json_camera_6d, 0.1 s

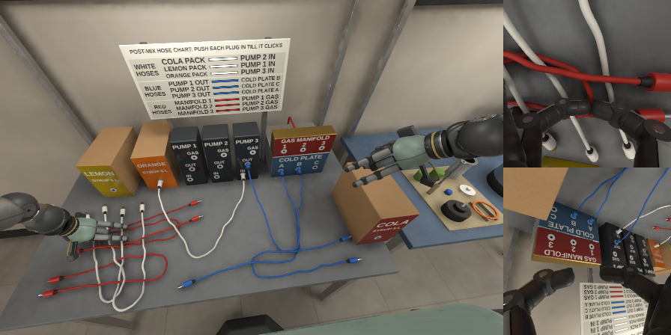R 328 -26 578, -44 14 89, -74 50 -45, 25, tips 0 -22 129, 23 102 130, 0 21 130, -23 101 131. L -552 259 750, 2 52 85, -98 18 -9, 0, tips 0 12 129, 23 -93 137, 0 -3 131, -23 -85 142. Base. Camera 742, 0 -67 -75
{"right": {"position": [0.328, -0.026, 0.578], "rotation": [0.509, 0.852, 0.122, -0.738, 0.504, -0.448], "gripper": 0.025, "thumb": [0.000, -0.022, 0.129], "index": [0.023, 0.102, 0.130], "middle": [0.000, 0.021, 0.130], "ring": [-0.023, 0.101, 0.131]}, "left": {"position": [-0.552, 0.259, 0.750], "rotation": [0.203, 0.833, -0.515, -0.979, 0.185, -0.087], "gripper": 0.000, "thumb": [0.000, 0.012, 0.129], "index": [0.023, -0.093, 0.137], "middle": [0.000, -0.003, 0.131], "ring": [-0.023, -0.085, 0.142]}, "base": [0.000, 0.000, 0.000]}

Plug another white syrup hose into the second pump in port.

{"right": {"position": [0.328, -0.025, 0.577], "rotation": [0.507, 0.853, 0.122, -0.738, 0.503, -0.449], "gripper": 0.025, "thumb": [0.000, -0.022, 0.129], "index": [0.023, 0.103, 0.128], "middle": [0.000, 0.020, 0.131], "ring": [-0.023, 0.103, 0.129]}, "left": {"position": [-0.552, 0.256, 0.747], "rotation": [0.204, 0.832, -0.515, -0.979, 0.185, -0.089], "gripper": 0.000, "thumb": [0.000, -0.009, 0.112], "index": [0.023, -0.085, 0.141], "middle": [0.000, 0.027, 0.101], "ring": [-0.023, -0.080, 0.144]}, "base": [0.000, 0.000, 0.000]}
